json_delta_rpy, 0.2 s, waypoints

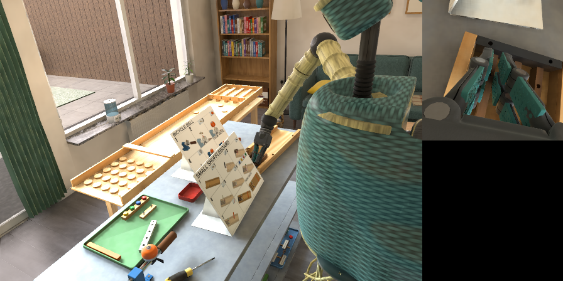R 608 -488 53, 2 65 -76, 100 -4 0, 11. Base. Camera -88 845 928, 53 -72 -44, -82 -56 -8

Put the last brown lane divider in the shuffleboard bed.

{"arm": {"position": {"x": 0.2, "y": -0.7, "z": 0.4}, "rotation": {"roll": 0.1, "pitch": 0.0, "yaw": 0.0}, "grip": 0.19}}
